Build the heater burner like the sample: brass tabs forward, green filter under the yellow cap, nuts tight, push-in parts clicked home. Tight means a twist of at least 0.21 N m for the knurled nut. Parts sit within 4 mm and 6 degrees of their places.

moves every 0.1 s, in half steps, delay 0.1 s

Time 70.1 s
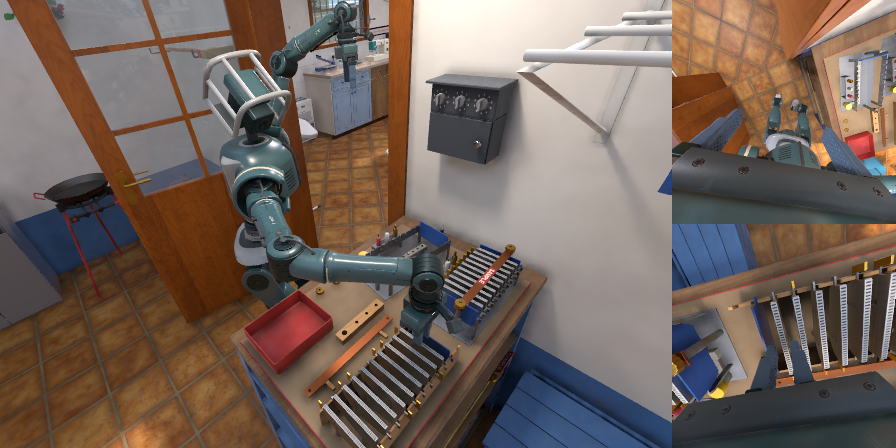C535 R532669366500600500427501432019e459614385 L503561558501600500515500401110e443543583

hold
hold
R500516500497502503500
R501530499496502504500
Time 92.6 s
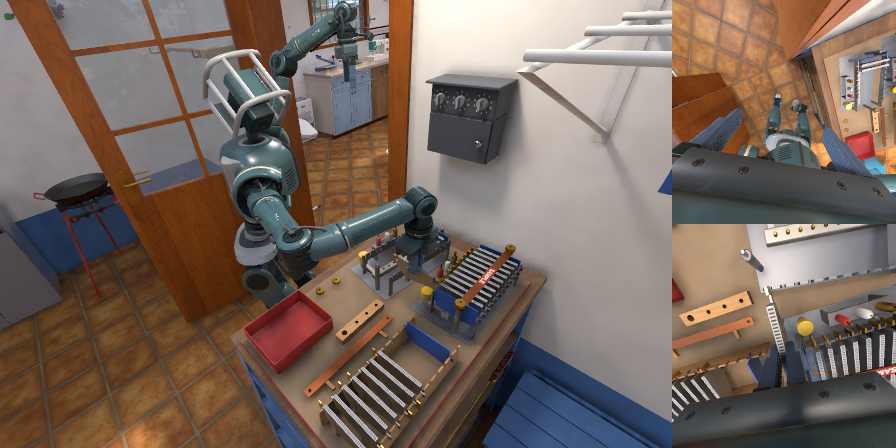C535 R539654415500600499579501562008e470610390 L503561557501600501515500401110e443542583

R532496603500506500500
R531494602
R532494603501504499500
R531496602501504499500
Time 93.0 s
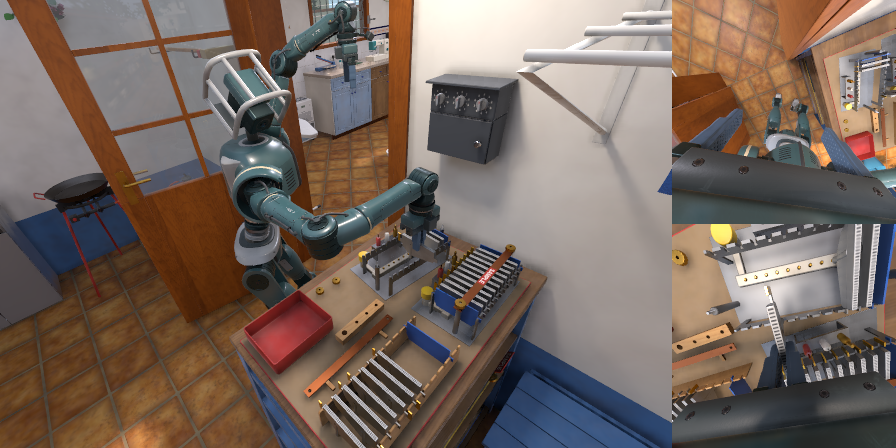C535 R545653438500600499581501559008e484609400 L503561558501600501515500401110e443542583

R529496598500504500500e553486557
R528494591500504500500
R522494568
R515498547501502499500
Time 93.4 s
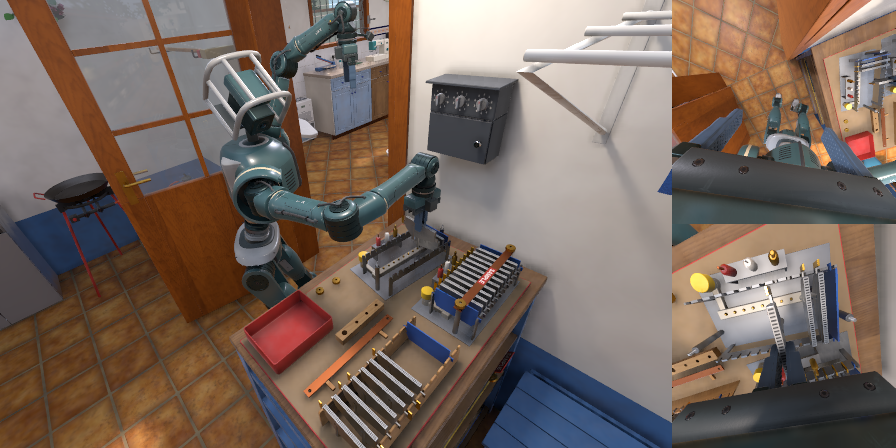C535 R551653458500600499582501557008e494607412 L503561558500600501515500401110e443543583

R507500521
hold
hold
R500500500
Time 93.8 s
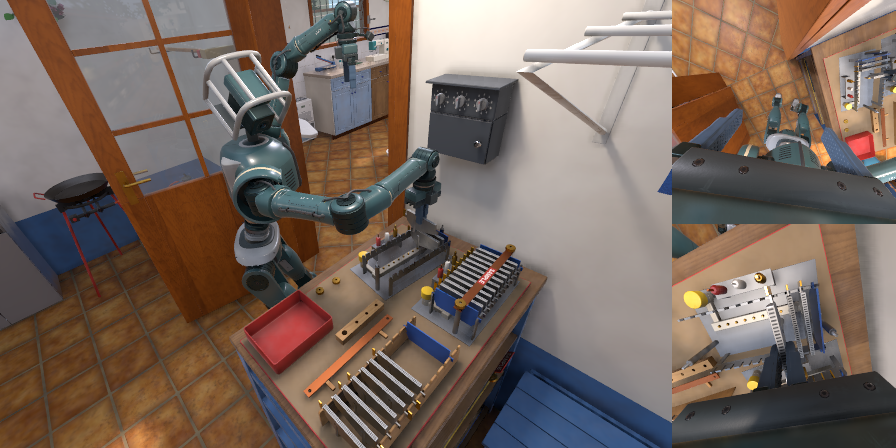C535 R552653463501600500583500556008e495607414 L503561557500600501515500401110e443543583

R500504500
R501522501499500501500
R501542501
R501560501
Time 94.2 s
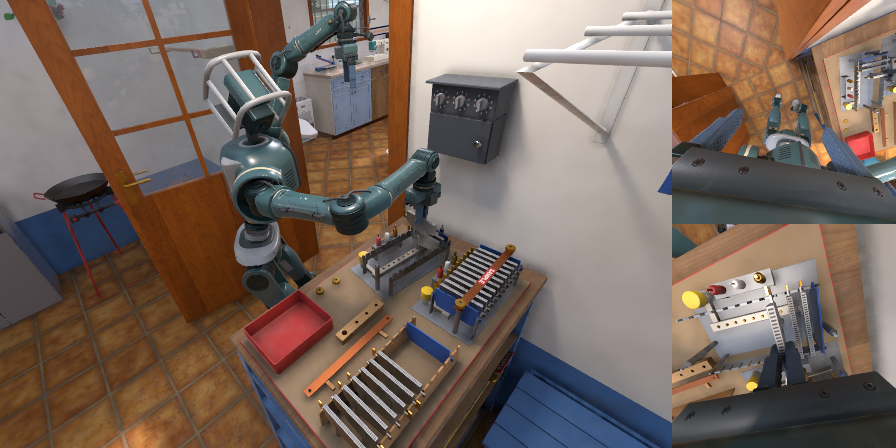C535 R553656463500600499583501556008e496609415 L503561558501600500515500401110e443543583

R501566499
R501556499
R500542500
R500530500
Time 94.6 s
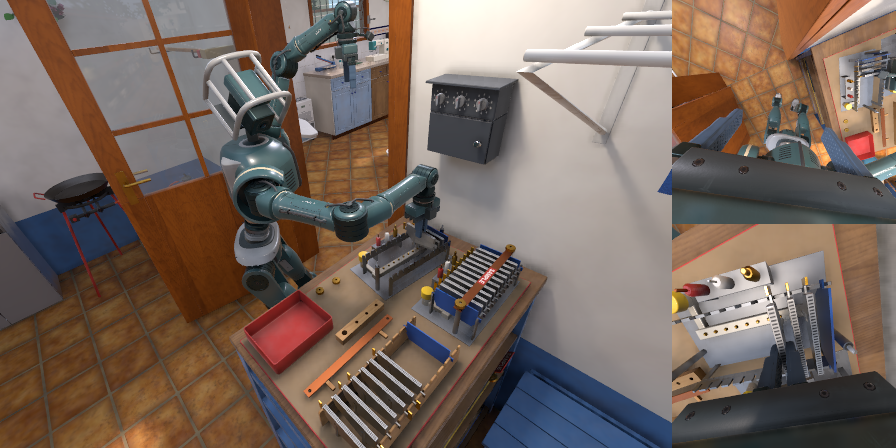C535 R553668463500600499583501556008e496613414 L503561557501600501515500401110e443543583

R500520500
R501512501
hold
hold
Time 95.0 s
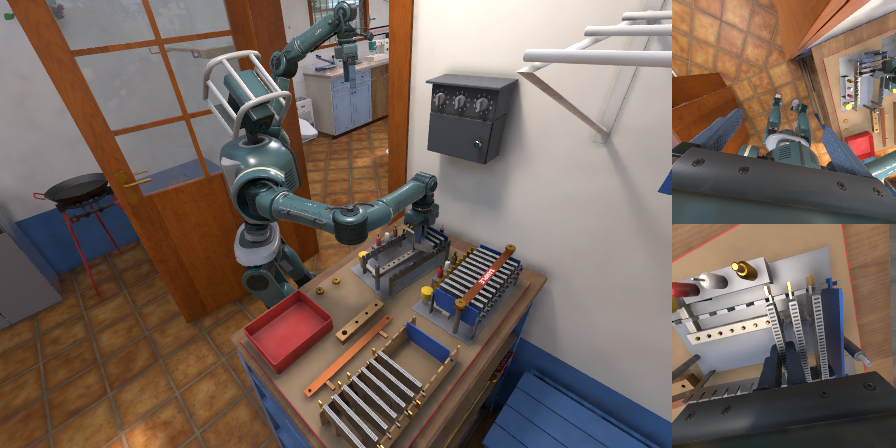C535 R552673463500600499583501556008e496615414 L503561557501600501515500401110e443543583

R503500500500500500510
R501500501500500500505
hold
hold
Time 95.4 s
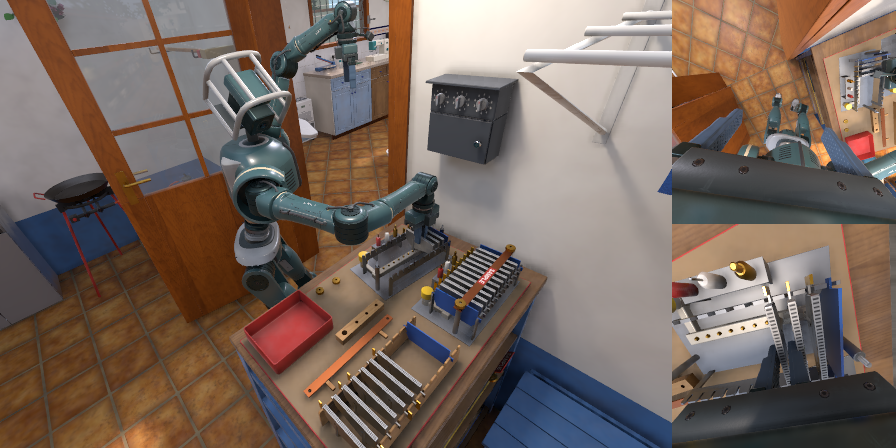C535 R553673463500600499583501556013e496615414 L503561558500600500515500401110e443543583

hold
hold
R500476500
R499450496
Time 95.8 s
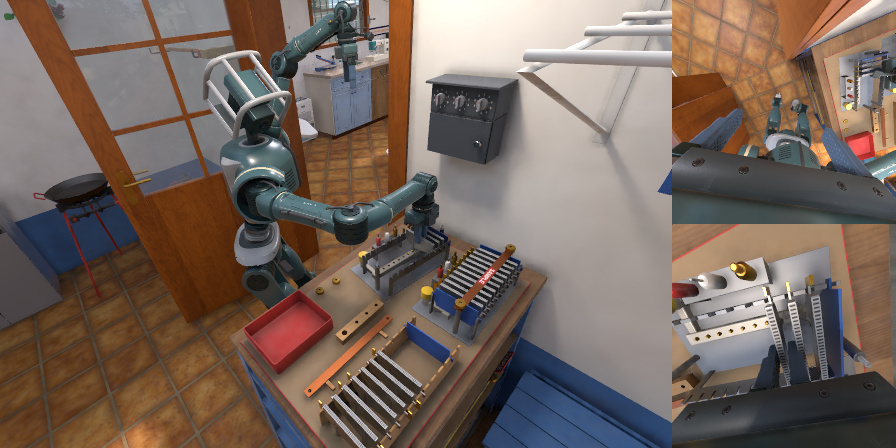C535 R553671463500600499583501556013e496614414 L503561558500600501515500401110e443543583

R493430479
R485430456500498500506
R473456428
R467490407501496501500
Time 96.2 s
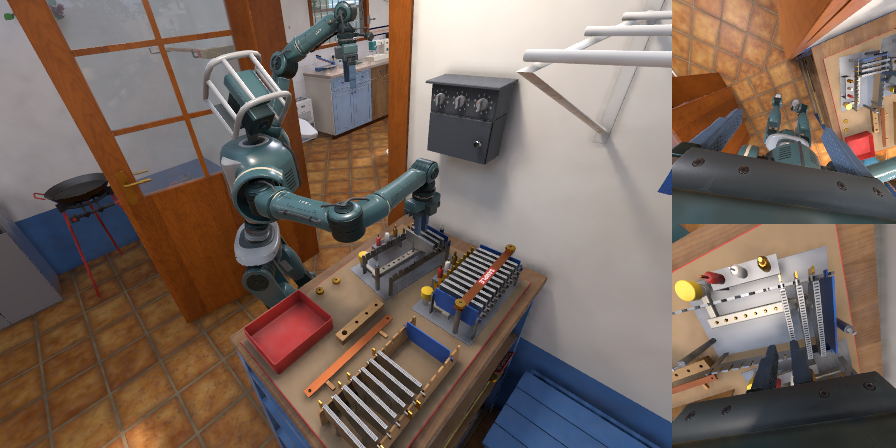C535 R551658456500600499582500557019e493610411 L503561558501600500515500401110e443543583

R465508397
R464514398500496500500
R464514398500496500500e434502447
R464512398500496500500
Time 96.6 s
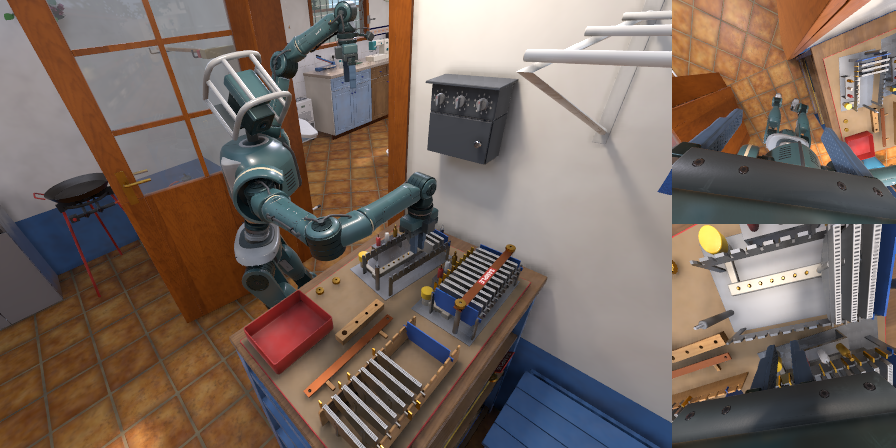C535 R543659434500600499581500559019e480611397 L503561557500600500515500401110e443543583

R464512395500496500500
R465514397500496500500
R465512397500496500500
R464512398500496500500
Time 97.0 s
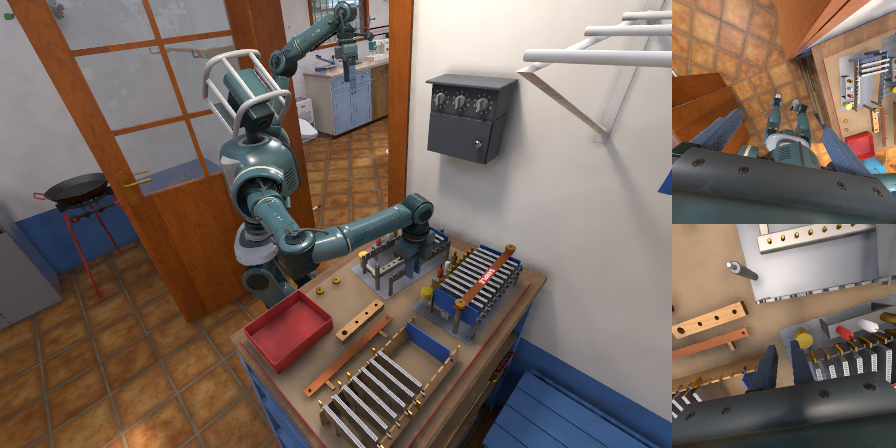C535 R535662408500600500578500562019e463612386 L503561558501600500515500401110e443542584

R465514399500496500500
R465514397500496500500
R465512397500496500500
R464512398500496500500
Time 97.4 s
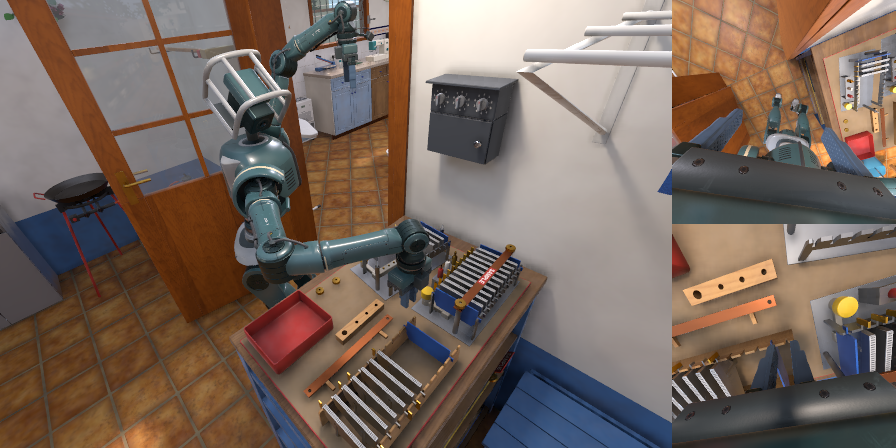C535 R527665385500600500576500564019e452613382 L503561558501600500515500401110e443542583

R464512398499496499500
R467512398499496499500
R468512402500496500500
R471512411500496500500
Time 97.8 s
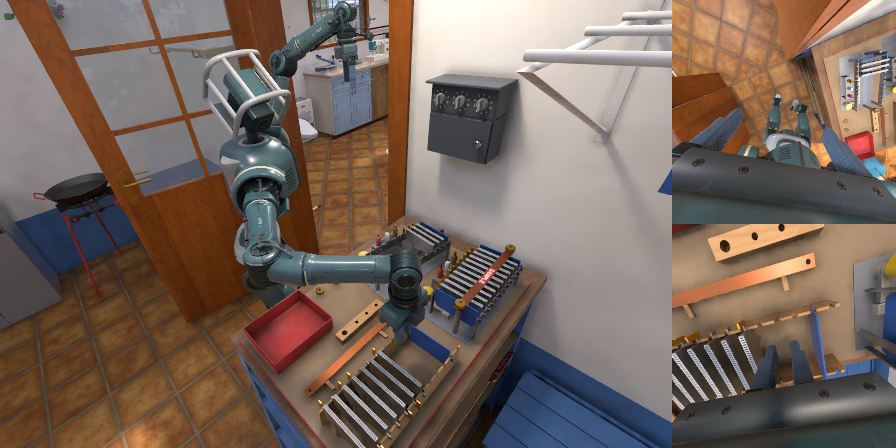C535 R521667365500600500575500566019e447613381 L503561558501600500515500401110e443542583

R476508431
R485506453
R493502479
hold
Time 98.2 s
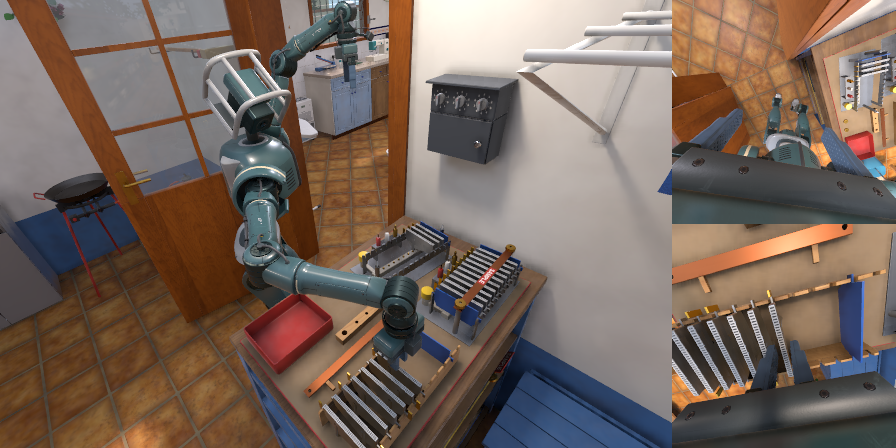C535 R516669351500600500574500568019e447613381 L503561558501600500515500401110e443542583

R500500500
hold
R500502500
R500516500499498501500
R501530499497498503500
R501534499
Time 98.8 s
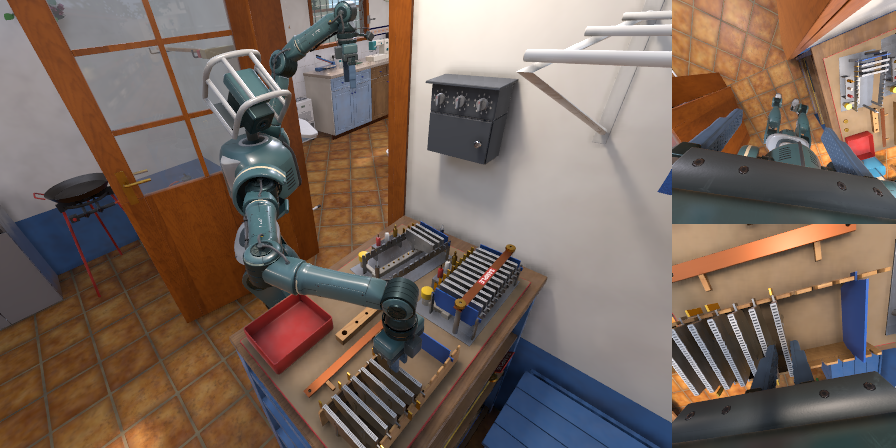C535 R516672351499600499573501568019e448614381 L503561558501600500515500401110e443542583

R501532499
R500524500
R500514500
R500506500
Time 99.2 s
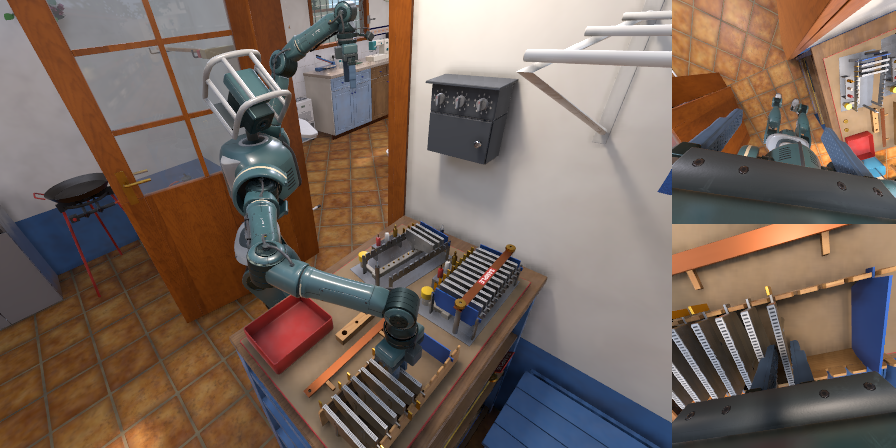C535 R516678351499600499573502568019e448614381 L503561558501600501515500401110e443542583

R500502500
hold
R500500500500498500481
hold
hold
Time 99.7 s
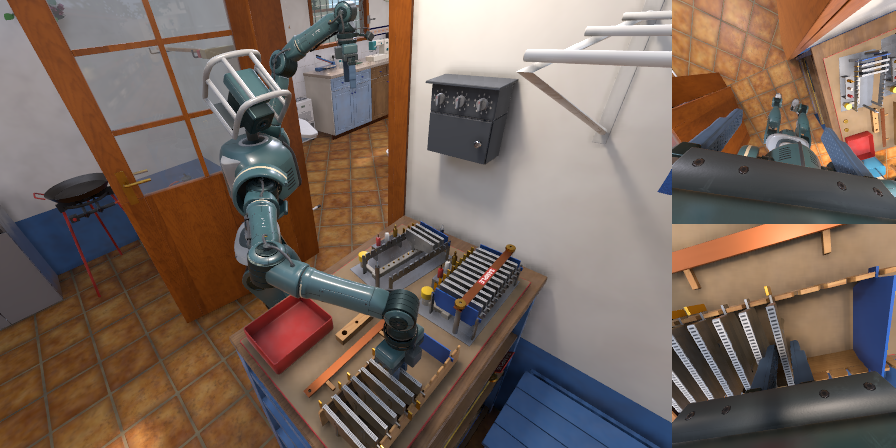C535 R516678351499600499573502569019e448614381 L503561558501600501515500401110e443542583

hold
hold
hold
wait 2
R500476500
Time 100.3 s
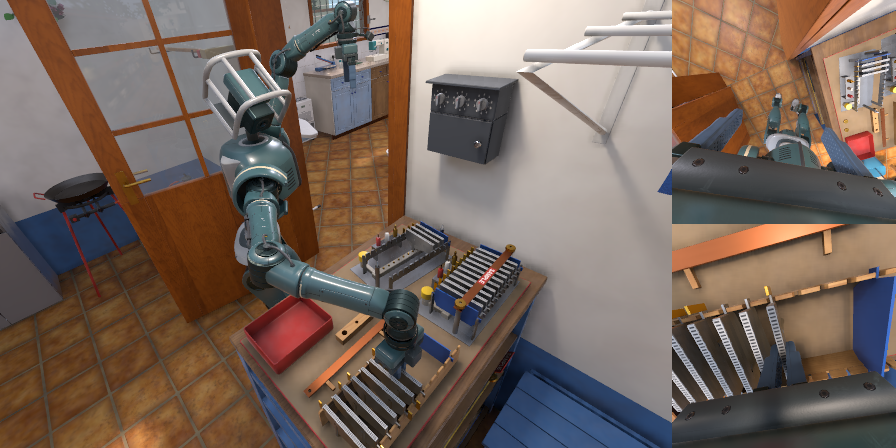C535 R516678351499600499572502569008e448614381 L503561558501600500515500401110e443542583

R499450501
R500422506
R504410518500502500500
R515426550
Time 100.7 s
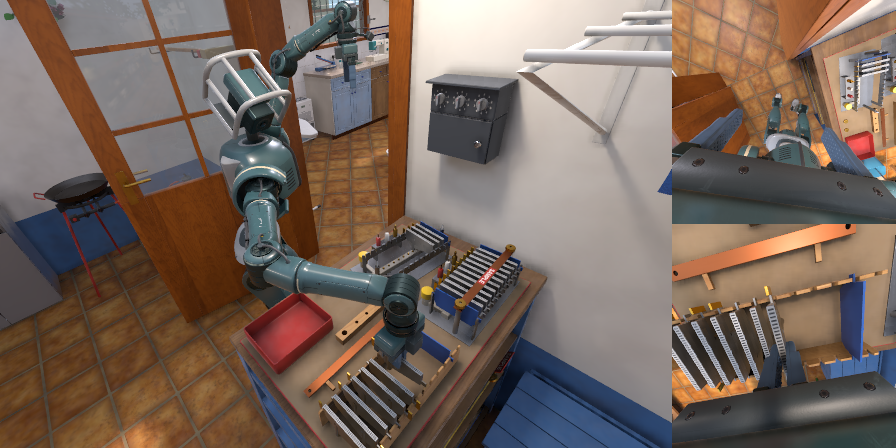C535 R517665352499600499573501569008e448613381 L503561558501600501515500401110e443542583

R524452581500504500500
R529476598500504500500
R532490603500504500500
R533496605501504501500
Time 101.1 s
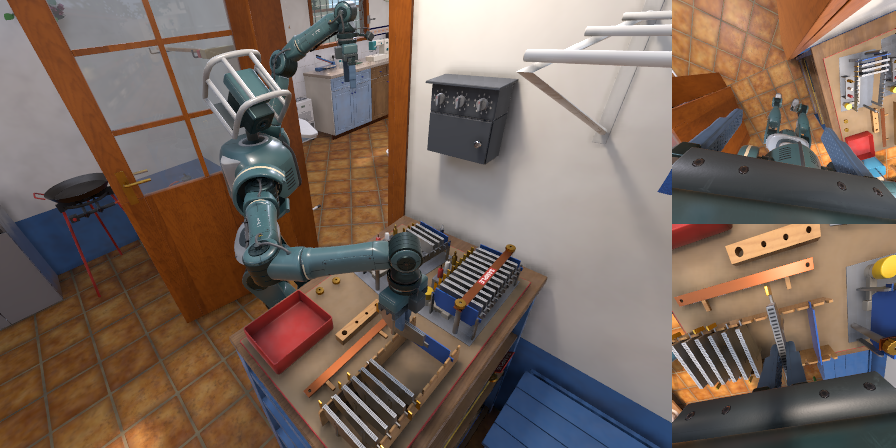C535 R523656372500600498575502566008e449613381 L503561558501600501515500401110e443542583

R532496606501504501500
R532496606501504501500e534494509 Le500502500
R532494606501504499500
R535492603501506499500
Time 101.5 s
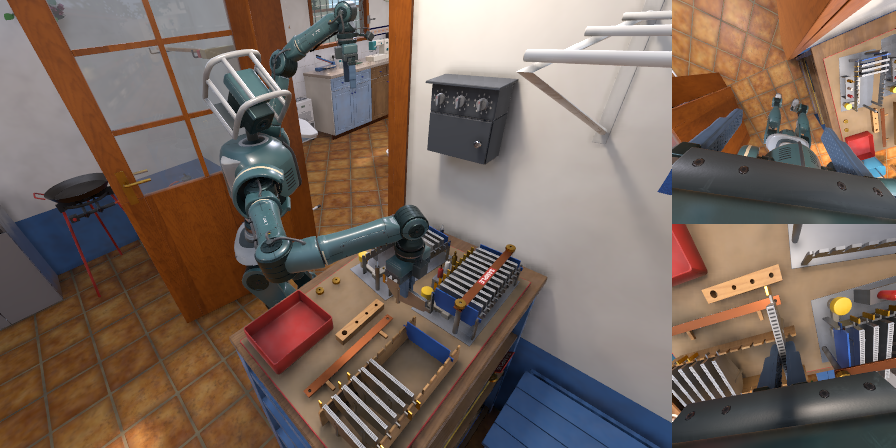C535 R529655396500600498577501564008e456612384 L503561558501600501515500401110e443542583

R532496603
R533496605500504500500
R533494605500506500500
R533494605
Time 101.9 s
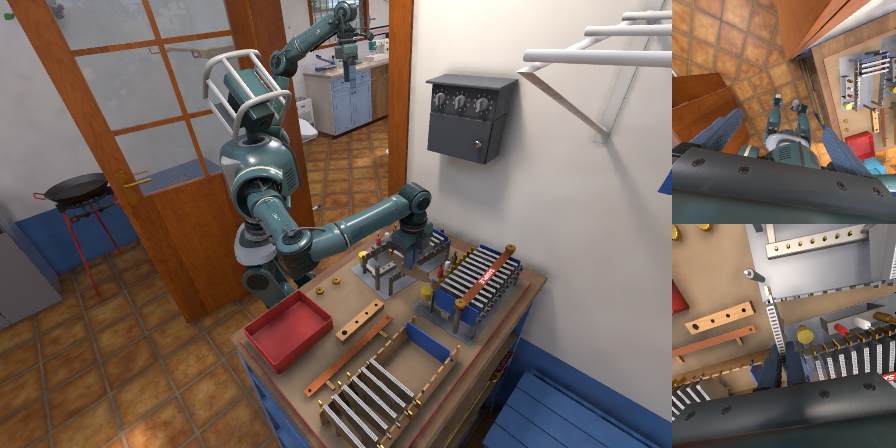C535 R536654419500600499580501561008e469611389 L503561558501600501515500401110e443542583

R532496606501504499500e559490537
R532496603501506499500e563488544
R533494602e565488551
R531494599500504500500
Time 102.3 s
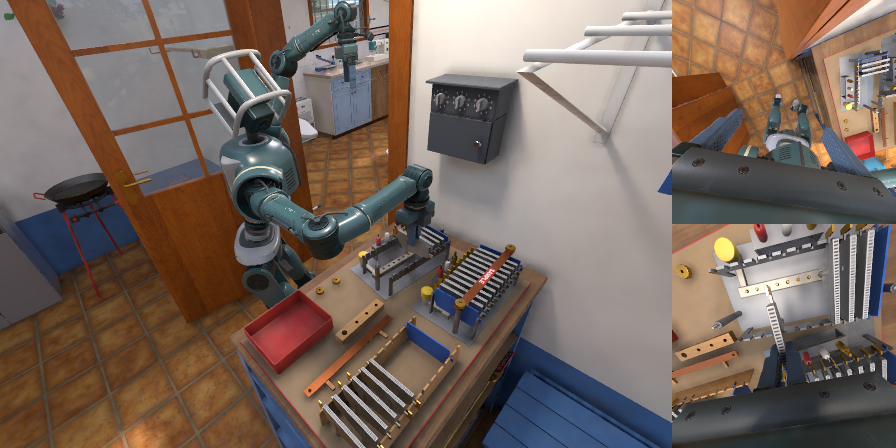C535 R543653443500600499581501558008e483609399 L503561557501600501515501401110e443542583

R528494591500504500500
R522496571
R515498547501502499500
R508498523
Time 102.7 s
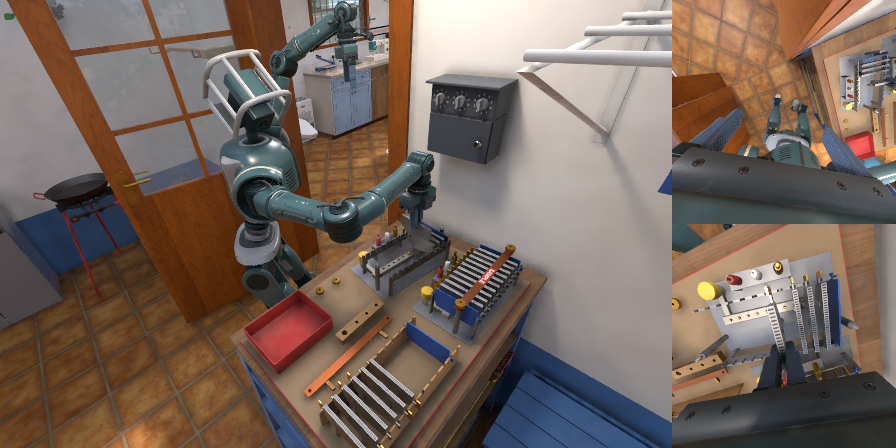C535 R548652459500600499583500556008e492608409 L503561558501600500515500401110e443542583

R501500507
hold
hold
R501522499
R501546499
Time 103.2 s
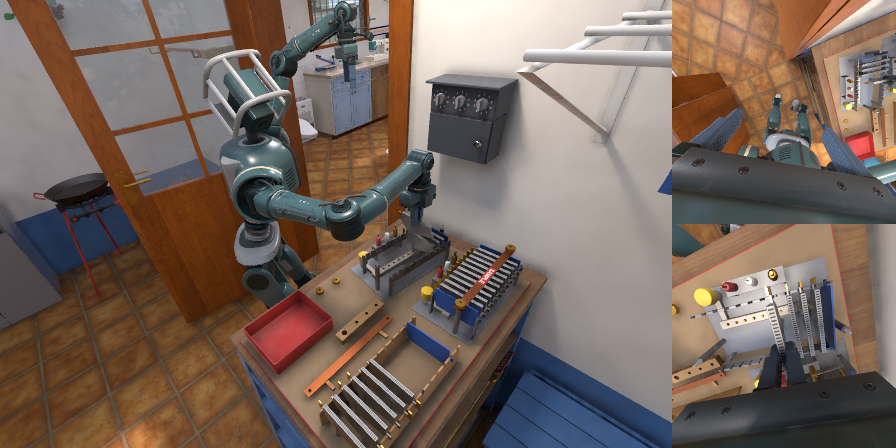C535 R548652460500600500583500556008e492608410 L503561558501600501515500401110e443542583

R501562499
R500566500
R500556500
R500542500
